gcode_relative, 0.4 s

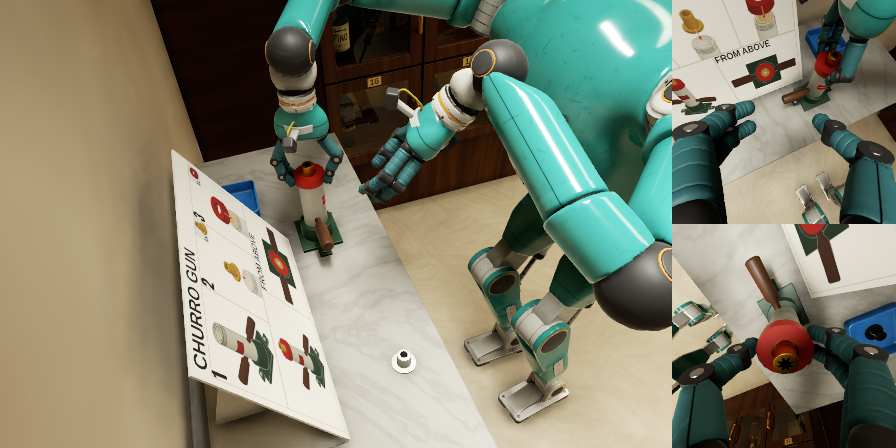R 558 -80 150, 0 0 -100, 86 -51 0, 48, tips 0 -33 145, 12 31 146, -12 33 147. L 488 64 226, 57 -35 -74, -54 -84 -1, 59, tips 0 39 146, 12 -38 147, -12 -37 146. Base. Camera 733 627 711, -21 -69 -69, -93 37 -9

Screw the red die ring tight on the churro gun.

T1 G91 G1 X-1.0 Y-2.3 Z22.7 A0.0 B0.0 C0.2 S57.1
T1 M100 (thumb) 0.0 -12.7 2.2
T1 M100 (index) 0.0 9.9 1.5
T1 M100 (middle) 0.0 11.1 1.4
